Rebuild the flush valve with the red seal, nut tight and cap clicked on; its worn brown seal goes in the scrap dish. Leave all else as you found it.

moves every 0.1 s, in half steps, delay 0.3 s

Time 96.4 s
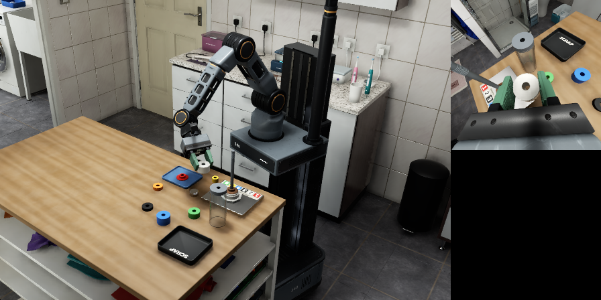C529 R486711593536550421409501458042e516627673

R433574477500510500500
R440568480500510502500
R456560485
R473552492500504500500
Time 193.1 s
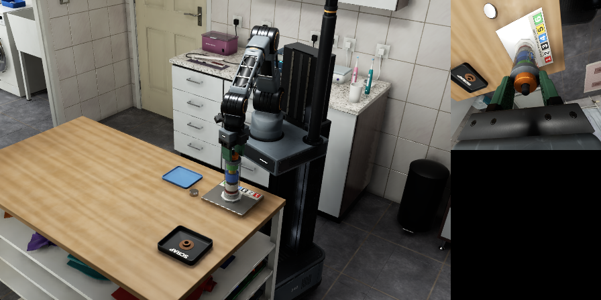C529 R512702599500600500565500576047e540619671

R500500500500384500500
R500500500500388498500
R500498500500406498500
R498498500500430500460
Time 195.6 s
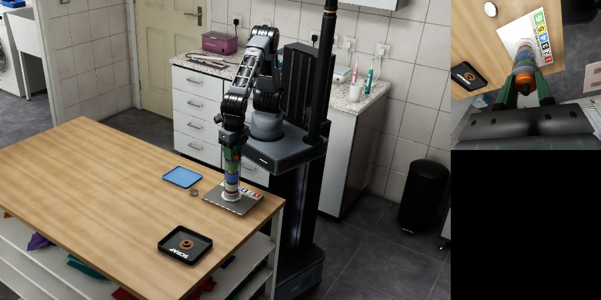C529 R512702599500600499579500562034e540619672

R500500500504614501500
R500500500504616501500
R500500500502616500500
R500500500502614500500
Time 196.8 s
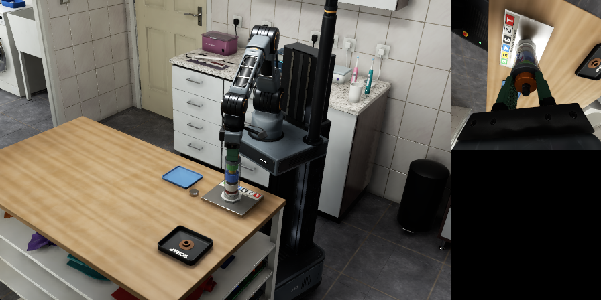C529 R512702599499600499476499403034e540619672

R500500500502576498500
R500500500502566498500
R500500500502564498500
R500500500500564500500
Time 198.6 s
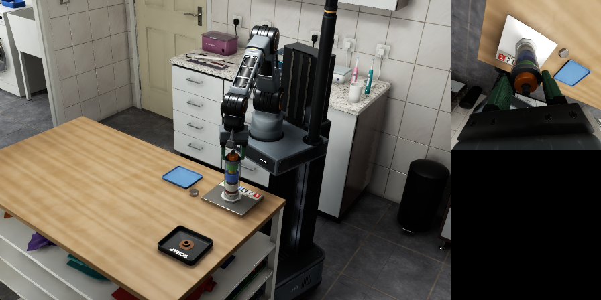C529 R512702599500600500400500496055e540619671

R500458500500490500500
R496438501500482500500
R488432502500476500500
R475444506500474500500
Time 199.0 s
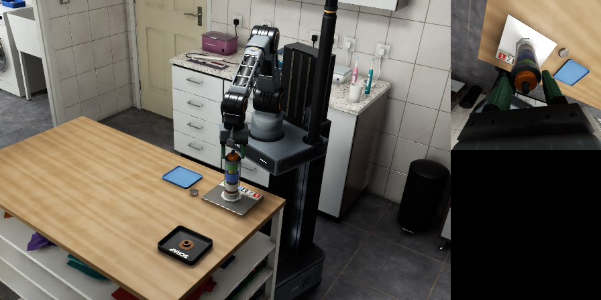C529 R512701599500600500400500495055e540619672

R464464510500472500500
R449492514500472498500
R437516516500472498500
R426540518500472500500
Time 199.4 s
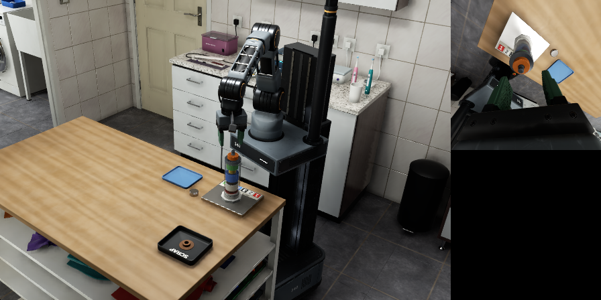C529 R509687600500600500403499477055e541618675

R420554521500472502500
R419566523500472500500
R425576522500470500500
R439586516500468500500
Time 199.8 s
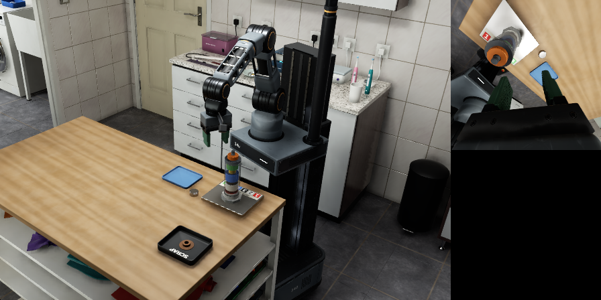C529 R495692603500600500410500457055e536619674

R455594513500468500500
R472602508500470502500
R485606504500470502500
R496600501500472500500
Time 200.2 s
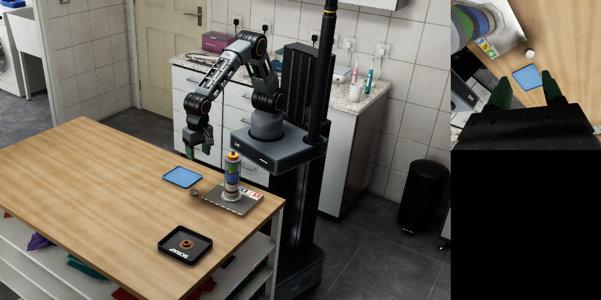C529 R480708607500600500421501439055e527624669

R500592502498476500500
R502572502498482500500
R502548500500488500500
R500522498500494502500
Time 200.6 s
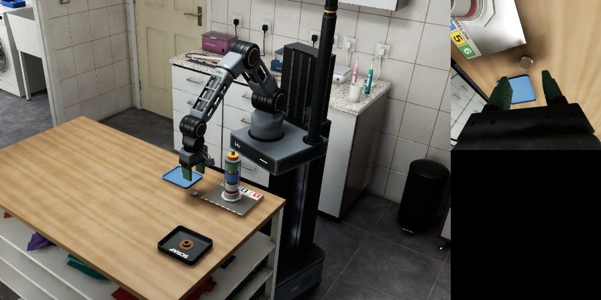C529 R477730607500600501436501423055e520631662

R500506500
R500500500500500500500
hold
R500500500
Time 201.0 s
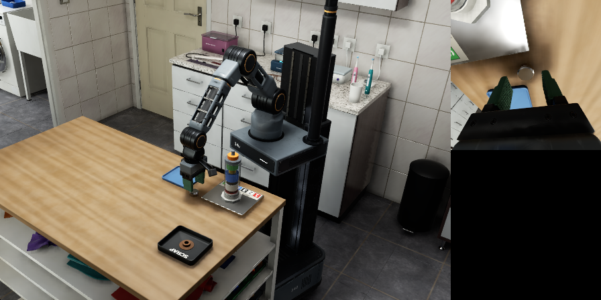C529 R477739607500600500442500418055e517635659

R500502502
R500516500
R500534500
R500542500
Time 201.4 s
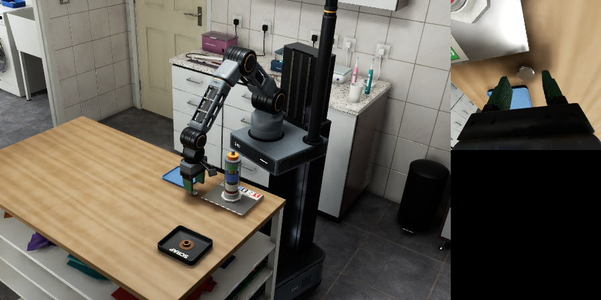C529 R477739608500600500442500418055e517635659

R500536500500500500460
R500522500500500500460
R500510500500500500460
hold
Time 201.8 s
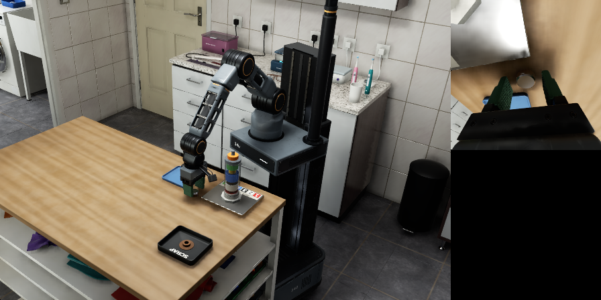C529 R477746607500600500442500419055e516638656

R500500500500500500460
R500500500500500500462
hold
hold
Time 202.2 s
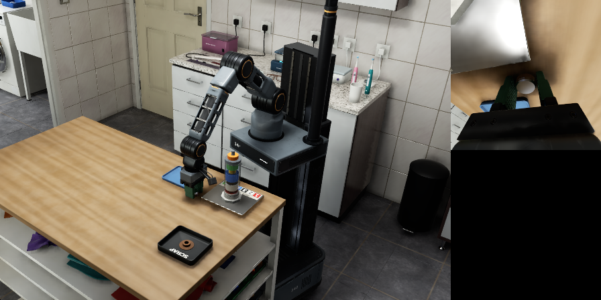C529 R477748607500600500442500419034e515640655

hold
R500480500
R500456500500502500500
R500428500500510500500
R500410500500518500500
R498396500500522500500
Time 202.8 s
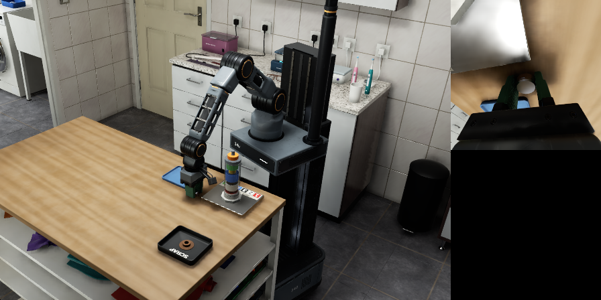C529 R477747607500600500442500419032e515639656

R500392500500524500500
R502392498500524500500
R507394497500526500500
R519398493500528500500
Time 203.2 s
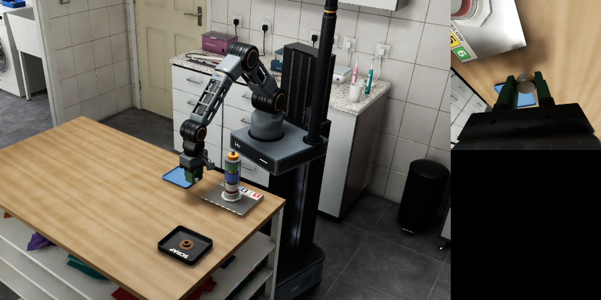C529 R477729607500600500434500425032e520631662

R538406490502528500500
R559422483502528500500
R579438478500528498500
R591454476500526498500
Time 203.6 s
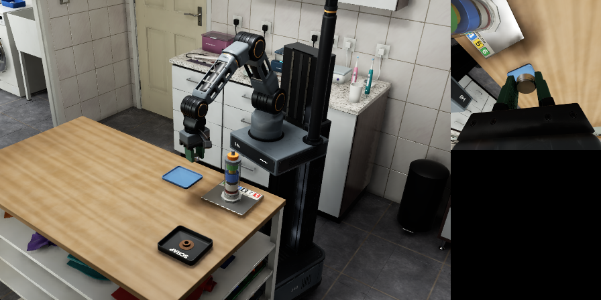C529 R479707607500600499421499439032e526624669

R595466475500524500500
R589474476500522500500
R574478480500518500500
R551492486500512498500
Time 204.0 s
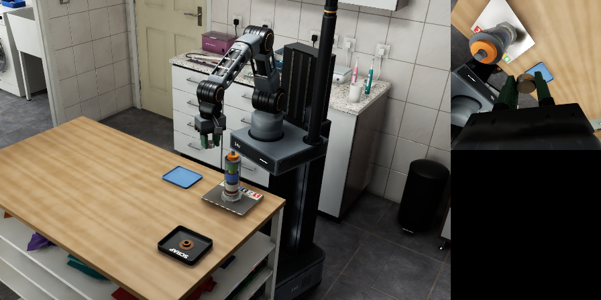C529 R495692603500600500410500456032e535620674

R532506493500508498500
R513520496
R502526498
R500524500500498500500
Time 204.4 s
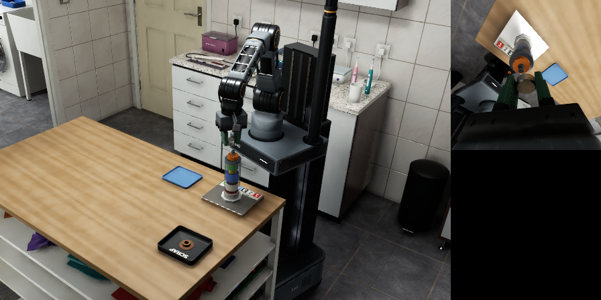C529 R511688599500600500405500469032e541618675

R500518500500494500500
R500510500500480500500
R498504500500466500500
R500502502498448500500
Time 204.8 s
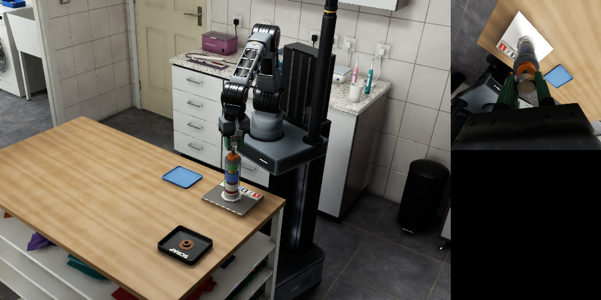C529 R512693599500600500405500470032e541618674

R500504502498434500500
R500506500500422500500
R500508500500418500500
R500508500500424500500
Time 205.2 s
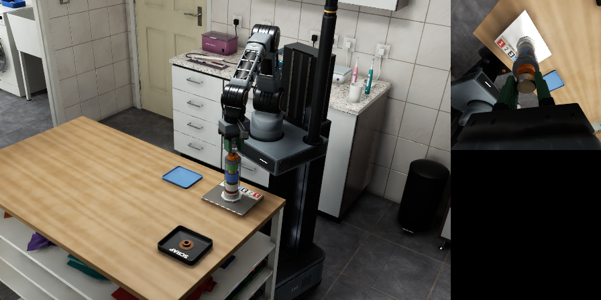C529 R512694599500600500415500448032e541618674

R500504502500438500500
R500502502500456500500
R500502500500472498500
R500500500500486498500
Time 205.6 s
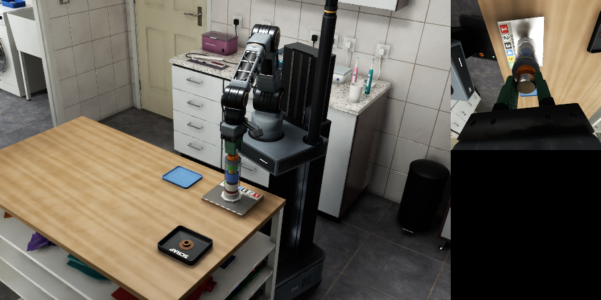C529 R512696599500600500455500411032e541618673

hold
hold
R500506500
R500514500
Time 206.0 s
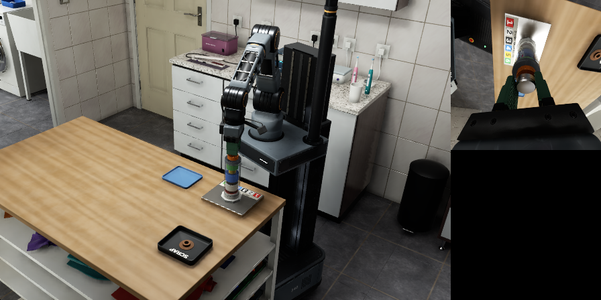C529 R512696599500600500477500403032e540619673

R500518500
R500522500
R500530500
R500536500
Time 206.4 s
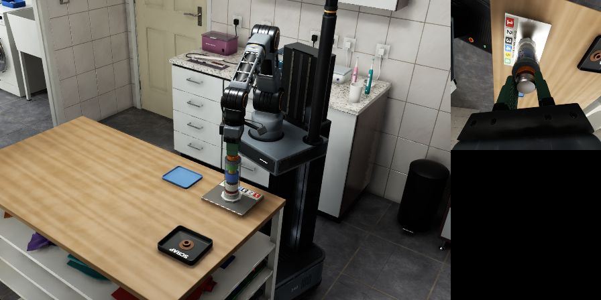C529 R512697599500600500477500403032e540619673

R500534502502500500500
hold
R500534502
hold
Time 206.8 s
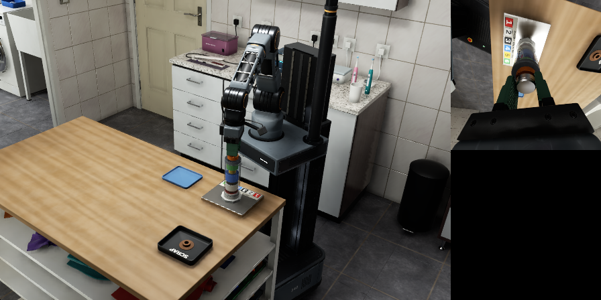C529 R512697599500600499477499403032e540619673

R500532502
R500524502
R500514502
R500504502
R500496502
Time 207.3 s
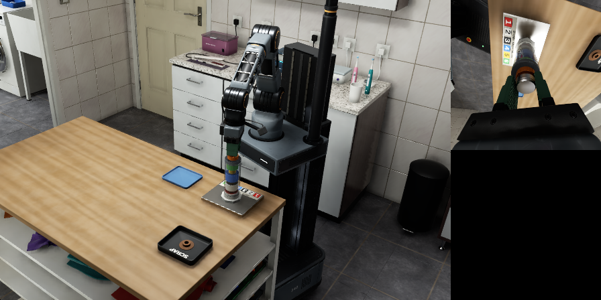C529 R512697599499600499478498403032e540619673

R500494502
hold
hold
R500494502502500498522
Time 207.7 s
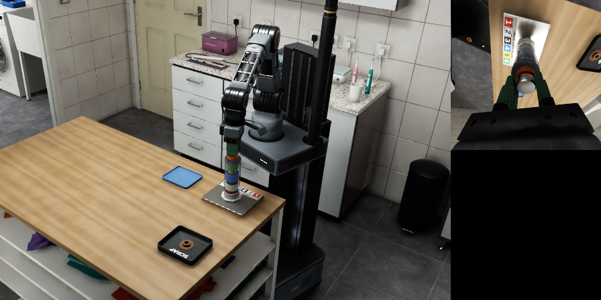C529 R512697599499600499478499403032e541619674

hold
hold
hold
hold
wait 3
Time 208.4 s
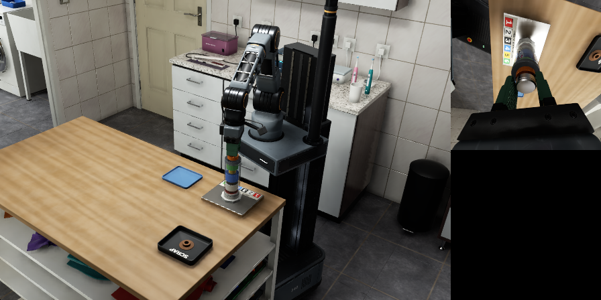C529 R512697599500600499478499403039e541618674

R500492502500500500509
R502474502
R504458511500500500511
R510452526
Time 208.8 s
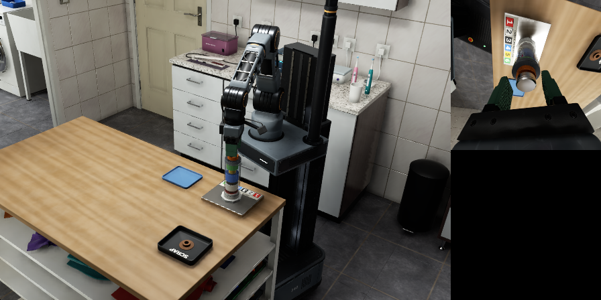C529 R512696599500600500477500403054e540618673

R517458545500500500510
R526468565
R532476578502500500508
R533480582
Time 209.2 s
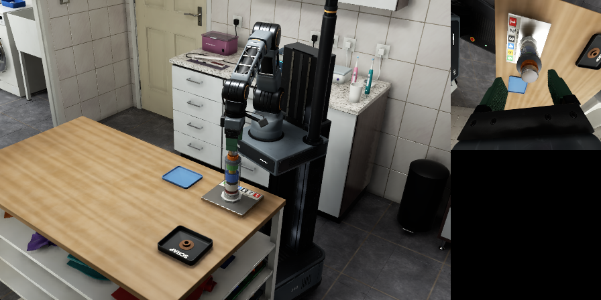C529 R513689601500600500478499403074e542617678

R529482572500500500504
R522486554
R513492533
hold
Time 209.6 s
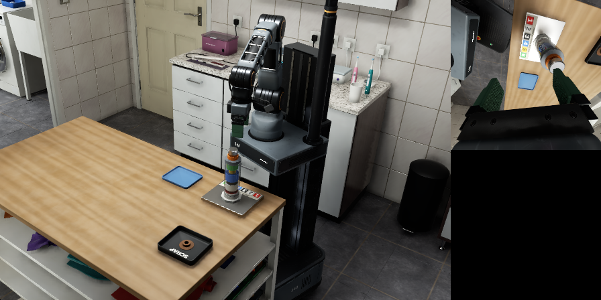C529 R519683617500600500478500403090e548613693

hold
hold
hold
R500500502
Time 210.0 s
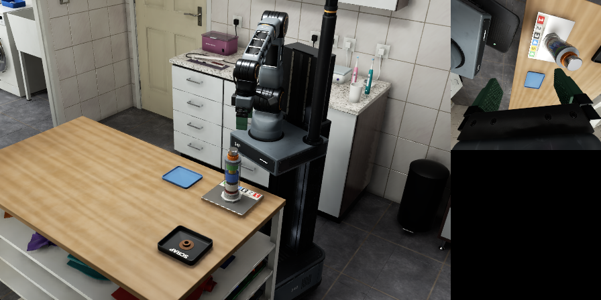C529 R522681625500600499478499403094e551612702

hold
hold
hold
hold
hold
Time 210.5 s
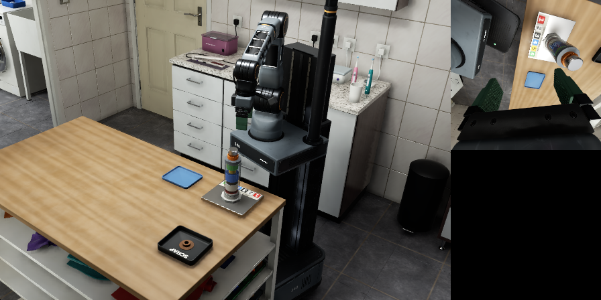C529 R522681625500600500478500403094e551612702

hold
hold
hold
hold
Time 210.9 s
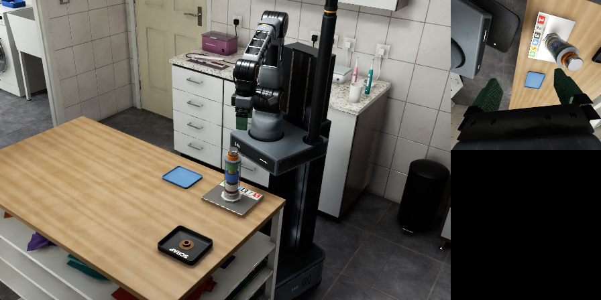C529 R522681625500600500478500403094e551612702

hold
hold
hold
hold
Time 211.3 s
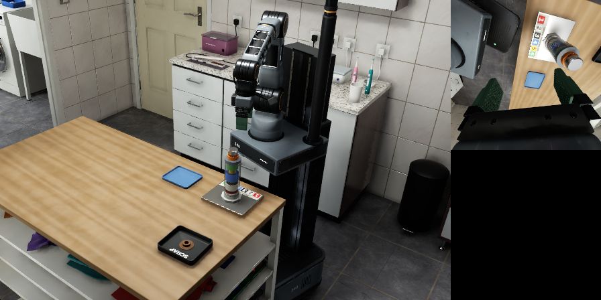C529 R522681625500600500478500403094e551612702

done
